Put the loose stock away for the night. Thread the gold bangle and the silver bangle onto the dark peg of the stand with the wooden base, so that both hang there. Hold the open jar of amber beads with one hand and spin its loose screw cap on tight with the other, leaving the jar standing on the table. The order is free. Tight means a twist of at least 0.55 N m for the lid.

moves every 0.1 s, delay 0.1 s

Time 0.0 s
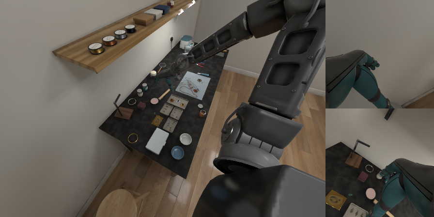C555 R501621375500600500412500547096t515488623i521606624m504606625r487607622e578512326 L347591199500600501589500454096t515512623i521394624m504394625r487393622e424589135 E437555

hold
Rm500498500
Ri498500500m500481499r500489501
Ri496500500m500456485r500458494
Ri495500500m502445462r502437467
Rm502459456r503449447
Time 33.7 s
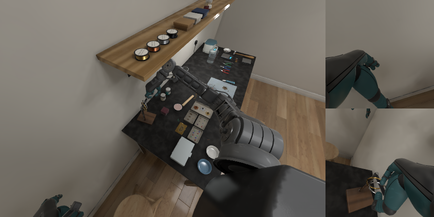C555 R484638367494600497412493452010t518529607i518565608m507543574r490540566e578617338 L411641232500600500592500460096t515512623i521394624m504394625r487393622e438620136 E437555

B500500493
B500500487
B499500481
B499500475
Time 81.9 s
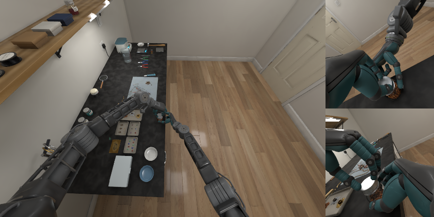C556 R496686352411542520521499598041t516513625i525570626m506569625r490543556e559634238 L494674353501600500400501494023t529474623i518436624m504436624r488437622e417611285 E513557

L498519489499517501500
L498519490499518501500
L498519490499514502500
L498519491499508502500
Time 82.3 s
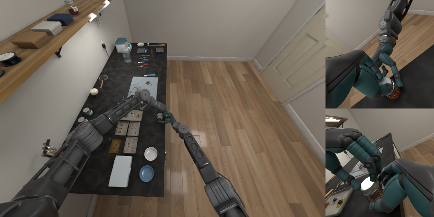C556 R496686352412542520521499598041t516513625i525569626m506569625r490543556e559634238 L494674353502600500401502516022t531473623i518436624m504436624r488437622e423610287 E513557

L497519491
hold
hold
hold
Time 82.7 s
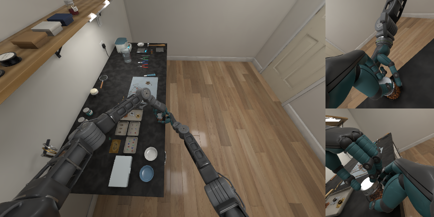C556 R496686352412542520521499598041t516513625i525569626m506569625r490543556e559634238 L495674353501600500402501519022t532473622i518436623m504436624r488437622e424610287 E513557

hold
L497521491500508502500
L497523491500514502500
L496523491499512502500
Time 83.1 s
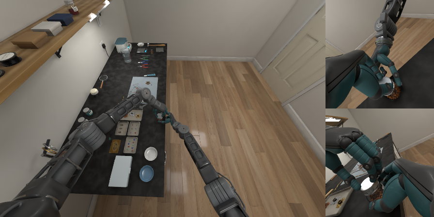C556 R496686352412542520521499598041t516513625i525569626m506569625r490543556e559634238 L495674353501600501403501524021t533472622i518437623m504437623r488437622e427609288 E513557

hold
hold
hold
hold
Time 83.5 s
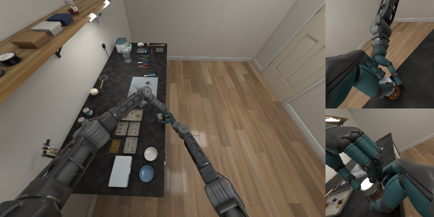C556 R496686352412542520521499598041t516513625i525569626m506569625r490543556e558634238 L495674353502600500405502531020t534472622i518437623m504437623r488437622e429608289 E513557

hold
L496524490500508502500
L496526490500514502500
L495526490500512502500t486469488
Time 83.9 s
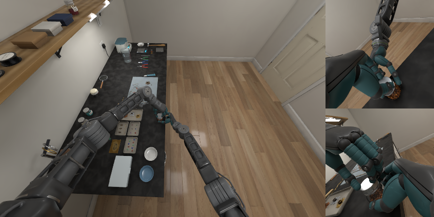C556 R496686352412542520521499598041t516513625i525569626m506569625r490543556e559634238 L495674353502600500407502536019t535472622i518437623m504437623r488437622e432607289 E513557

hold
hold
hold
hold
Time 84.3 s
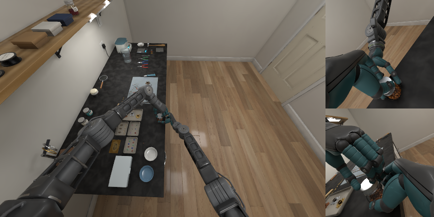C556 R496686352412542520521498598041t516513625i525569626m506569625r490543556e558634238 L495674353502600500409502542018t537471621i518438623m504438623r488437622e434606290 E513557

hold
hold
hold
hold
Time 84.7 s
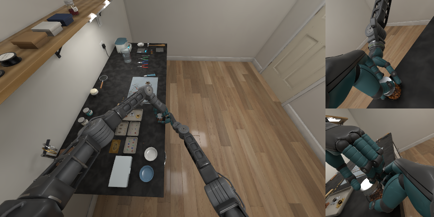C556 R496686352412542520521498598041t516513625i525569626m506569625r490543556e558634238 L495674353502600500409502542018t537471621i518438623m504438623r488437622e434606290 E513557

hold
hold
hold
hold
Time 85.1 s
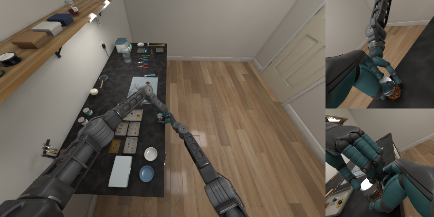C556 R496686352412542520521498598041t516513625i525569626m506569625r490543556e558634238 L495674353502600500409502542018t537471621i518438623m504438623r488437622e434606290 E513557

hold
hold
hold
hold
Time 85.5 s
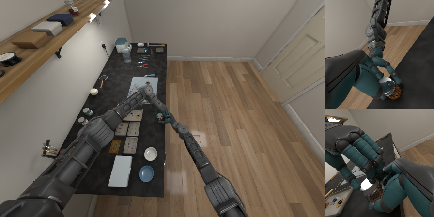C556 R496686352412542520521498598041t516513625i525569626m506569625r490543556e558634238 L495674353502600500409502542018t537471621i518438623m504438623r488437622e434606290 E513557

hold
hold
hold
hold
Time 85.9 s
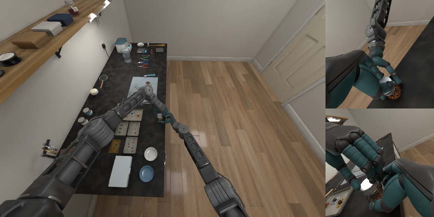C556 R496686352412542520521498598041t516513625i525569626m506569625r490543556e558634238 L495674353502600500409502542018t537471621i518438623m504438623r488437622e434606290 E513557

hold
hold
hold
L494525489500505502500
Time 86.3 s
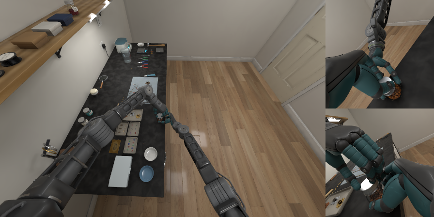C556 R496686352412542520521498598041t516513625i525569626m506569625r490543556e558634238 L495674353502600500409502542018t537471621i518438623m504438623r488437622e434606290 E513557

L494525488500507502500
L495525487499509502500
L494525487499508503500
L495525488500506503500
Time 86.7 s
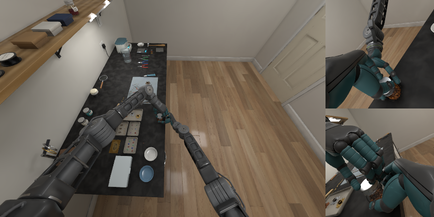C556 R496686352412542520521498598041t516513625i525569626m506569625r490543556e559634238 L495674352502600500413502549018t536471621i518438622m504438623r488437622e438605290 E513557

L494525489500503502500
hold
hold
hold
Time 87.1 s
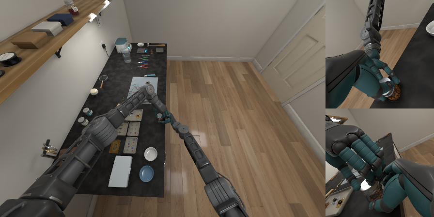C556 R496686352411542520521498598041t516513625i525569626m506569625r490543556e558634238 L495674352502600500414501552017t536470621i518438622m504438623r488437622e438605291 E513557

hold
L494525488500504502500
L494525487500507502500
L494525487500508502500
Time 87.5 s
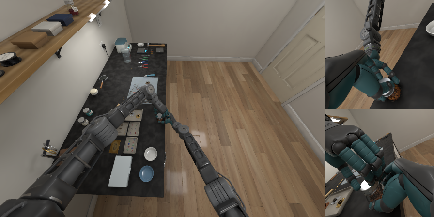C556 R496686352411542520521498598041t516513625i525569626m506569625r490543556e558634238 L495674352501600500416501554017t536470621i518439622m504438623r488437622e440604291 E513557

L494524488500507501500
L494524488500505501500
hold
L495524490
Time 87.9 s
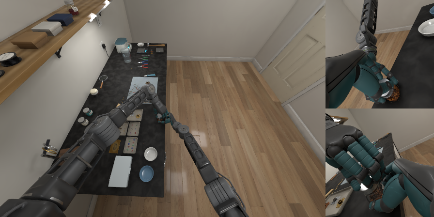C556 R496686352411542520521498598041t516513625i525569626m506569625r490543556e558634238 L495674351501600500420501561016t534470621i519440622m504438623r488437622e442603291 E513557

hold
hold
hold
hold
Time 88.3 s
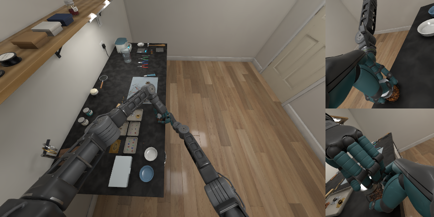C556 R496686352411542520521499598041t516513625i525569626m506569625r490543556e559634238 L495674351501600500421501561016t534470621i519440622m504438623r488437622e442603291 E513557

hold
hold
hold
hold
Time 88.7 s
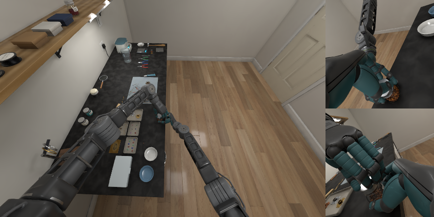C556 R496686352411542520521499598041t516513625i525569626m506569625r490543556e559634238 L495674351501600500421501561016t534470621i519440622m504438623r488437622e442603291 E513557

L496522491500495502500t486475491i501510498m500503499
L496520492500489502500t485481495i502507499m500501500
L496518493500486501500t485485496i502504500m500500501e475513495
L497516494500485500500t486488498i501503501m500499501
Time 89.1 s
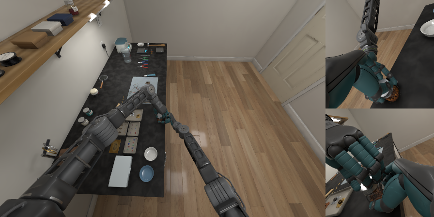C556 R496686352411542520521499598041t516513625i525569626m506569625r490543556e559634239 L494674351500600500415500552017t531470622i520439622m504437623r488437622e435606290 E513557

L498514494500485500500t487490498i500502501
L499512495500486500500t488491499i500501501m500500501
L500510497500486500500t489492498
Rt503546485i496476492m500477491 L500508498500485500500t491492498i500499500
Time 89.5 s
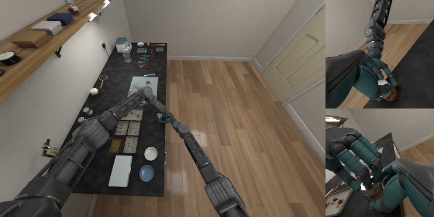C556 R496685352411542520521499598041t516513625i525570626m506570626r490543556e559634239 L494674350500600500406500534020t525472623i521440623m504435624r488437622e426608288 E513557

L501506498500485500500t492493498m500501500
L501505499501486500500t493493499
hold
L500505500500497499500t495493499i500499501m500502500
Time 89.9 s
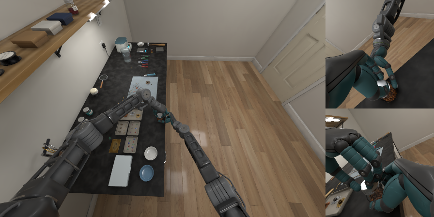C556 R496685352411542519521499598042t516514625i524570626m507570626r490543556e559633239 L494673350500600500401500515022t521473623i521439623m504433624r488437622e420610287 E513557

hold
L500505500500499500500
hold
hold
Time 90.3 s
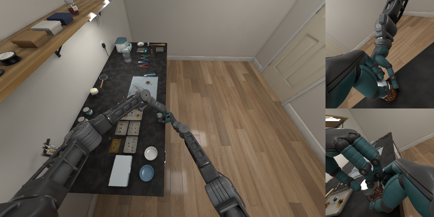C556 R496685352411542519521499598042t516514625i524570626m507570626r490543556e559633239 L494673350500600499401500513023t521473624i521439624m504433624r488437622e420610287 E513557

hold
hold
L500501499
hold
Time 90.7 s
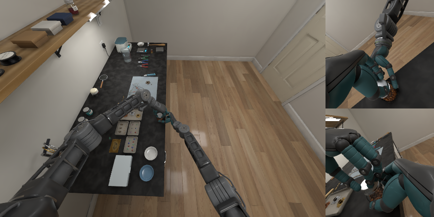C556 R496685352411542519521499598042t516514625i524570626m507570626r490543556e559633239 L494673350500600499401500513023t521473624i521438624m504433624r488437622e420610287 E513557

hold
hold
L500500499
hold
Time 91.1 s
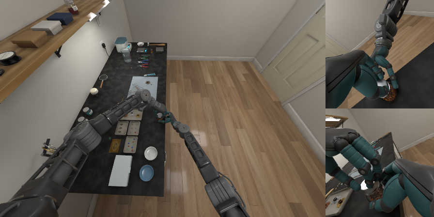C556 R496685352411542519521499598042t516514625i524570626m507570626r490543556e559633239 L494673350500600500401500513022t520472624i521438624m504433625r488437622e419610286 E513557

hold
hold
hold
L500500499
